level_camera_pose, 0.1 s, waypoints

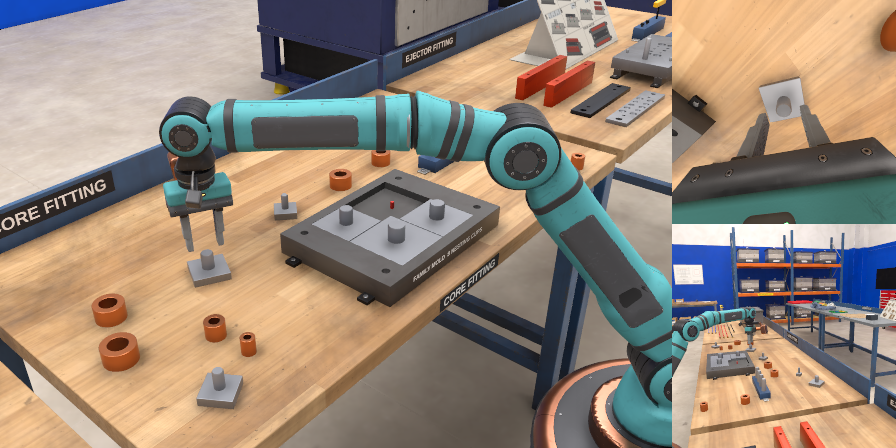R -256 685 1091, 0 100 0, -93 0 -36, 44. Camera 1619, -1 51 86, 100 2 0
R436671523500600500407500464044

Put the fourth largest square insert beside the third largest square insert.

R436680523499600500407499464044
